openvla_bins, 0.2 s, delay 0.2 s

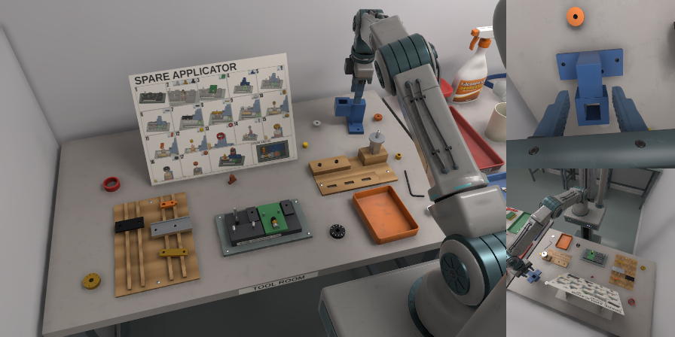R 307 -223 1268, 2 69 72, -3 72 -69, 48. Base. Camera 1677, -2 -69 -72

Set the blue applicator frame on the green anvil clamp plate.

128 136 137 128 128 128 111 128 128 128
